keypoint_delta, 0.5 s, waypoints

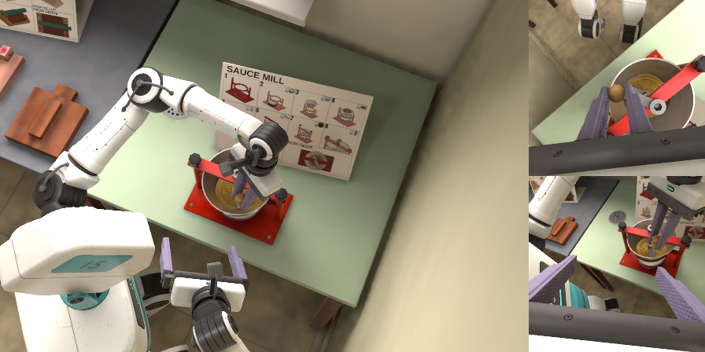R -102 1256 313, -18 67 72, 95 30 -4, 128. L -19 1403 472, -22 96 -15, -58 -1 82, 24. Base. Camera 1651, 2 94 35, 100 -2 0

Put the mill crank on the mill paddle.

R500500500 L499512501515500479488500518 B500500500
